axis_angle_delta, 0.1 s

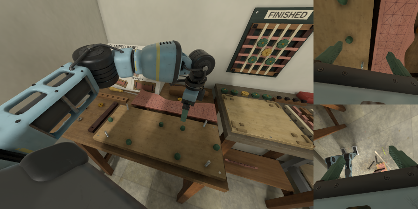R 379 -399 954, 0 1 -100, 1 -100 -1, 110. L 579 82 897, -1 0 -100, 100 3 -1, 110. Base. Head 29 41. Camera 216 40 1226, 66 36 -66, 48 -88 0

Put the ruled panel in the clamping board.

right position: 0.0 0.0 0.0
left position: 2.4 4.7 -0.1; rotation: 0.08 -0.03 1.00 4.0
base: 0.0 0.0 0.0
